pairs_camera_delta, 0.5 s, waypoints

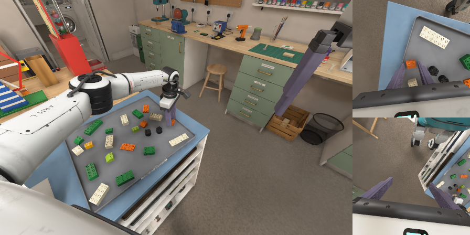R 269 -3 257, 0 71 71, -94 -24 24, 128. L -27 14 746, 0 70 71, -38 66 -65, 45. Base. Head 20 45. Camera 1368, 0 -71 -71

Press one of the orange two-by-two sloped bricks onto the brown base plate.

R: position x=+0 y=+0 z=+0 | L: position x=+0 y=+1 z=+1 rotation rx=-0.4 ry=+0.0 rz=+0.0 grip=-45 | base forward=+0 left=+0 turn_left=+0.0 | head pan=-0.1 tilt=+0.0
